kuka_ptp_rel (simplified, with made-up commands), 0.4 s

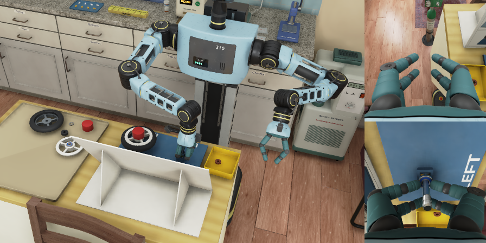R joints 78 12 -88 84 -101 88 72, 461 14 39, 0 0 -100, -100 0 0, 14, tips 19 -14 109, 19 15 108, -19 7 109, -19 -6 109. L joints -17 74 18 136 54 -70 131, 468 333 142, 65 -1 -76, -1 -100 0, 24, tips 19 20 130, 19 -21 131, -19 -20 131, -19 20 131. Torso joints 691. Base. Camera 1494 293 1112, -73 -21 -64, -31 95 4

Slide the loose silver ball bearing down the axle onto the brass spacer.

R: PTP_REL {A1 0.57, A2 -0.09, A3 0.27, A4 0.15, A5 0.28, A6 0.67, A7 0.14}
R: GRIP(0.0)
R: SET_thumb({thumb_x 0.0, thumb_y 1.7, thumb_z -2.4})
R: SET_index({index_x 0.0, index_y -1.3, index_z -1.0})
R: SET_middle({middle_x 0.0, middle_y -2.1, middle_z -2.3})
R: SET_ring({ring_x 0.0, ring_y 2.1, ring_z -2.3})
L: PTP_REL {A1 0.12, A2 0.16, A3 -0.11, A4 -0.07, A5 0.09, A6 0.05, A7 0.06}
L: GRIP(24.2)
